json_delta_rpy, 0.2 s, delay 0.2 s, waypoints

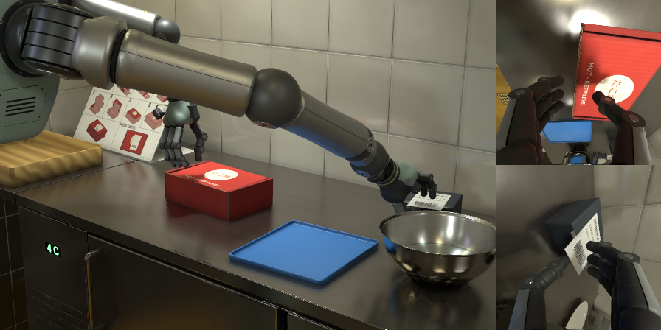R 804 -507 91, 81 -9 -58, 57 -6 82, 27, tips 0 -23 145, 23 21 147, 0 21 147, -23 21 147. L 614 29 130, 1 -18 -98, 100 -4 2, 44, tips 0 32 145, 23 -30 146, 0 -30 146, -23 -30 146. Base. Camera -647 -1257 632, 73 63 -28, 65 -76 0

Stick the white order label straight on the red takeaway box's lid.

{"right": {"position": {"x": 10.0, "y": 0.7, "z": -8.0}, "rotation": {"roll": -0.1, "pitch": 0.0, "yaw": -0.6}, "grip": 0.16, "thumb": {"thumb_x": 0.0, "thumb_y": 4.7, "thumb_z": -0.1}, "index": {"index_x": 0.0, "index_y": -3.7, "index_z": -0.1}, "middle": {"middle_x": 0.0, "middle_y": -4.1, "middle_z": -0.1}, "ring": {"ring_x": 0.0, "ring_y": -3.9, "ring_z": -0.4}}, "left": {"position": {"x": 33.3, "y": 68.5, "z": 30.0}, "rotation": {"roll": -0.4, "pitch": -0.1, "yaw": 0.0}, "grip": 0.43, "thumb": {"thumb_x": 0.0, "thumb_y": 5.9, "thumb_z": 0.0}, "index": {"index_x": 0.0, "index_y": -5.8, "index_z": 0.0}, "middle": {"middle_x": 0.0, "middle_y": -5.8, "middle_z": 0.0}, "ring": {"ring_x": 0.0, "ring_y": -5.8, "ring_z": 0.0}}, "base": {"forward": -0.4, "left": 0.4, "turn_left": 0.0}}
